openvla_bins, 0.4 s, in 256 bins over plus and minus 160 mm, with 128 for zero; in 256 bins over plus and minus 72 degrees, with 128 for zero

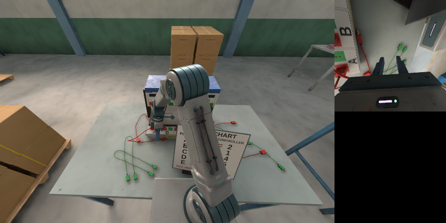R -63 165 713, -6 94 32, 17 33 -93, 34. Base. Camera 766, 0 -71 -70

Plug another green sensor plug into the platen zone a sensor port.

106 191 117 129 176 102 79 128 128 128
